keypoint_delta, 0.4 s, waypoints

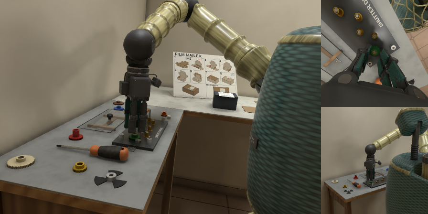R -57 234 675, 0 100 1, 40 1 -92, 30. Base. Camera 293, 2 25 97, 100 -9 0

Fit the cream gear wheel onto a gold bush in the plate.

R450470460497500507503500493
